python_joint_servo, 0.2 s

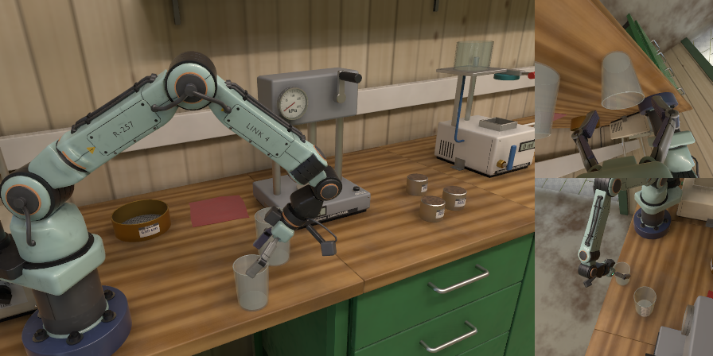R joints 69 54 12 87 -5 79 20, 184 -264 99, -17 62 -77, -97 -26 0, 80. Camera -364 -526 510, 85 35 -38, 36 -93 -5
arm.servo_j([1.206, 0.935, 0.203, 1.522, -0.083, 1.370, 0.354])
arm.gripper.move(0.080)

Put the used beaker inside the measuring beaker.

arm.servo_j([1.200, 0.945, 0.197, 1.547, -0.082, 1.334, 0.350])
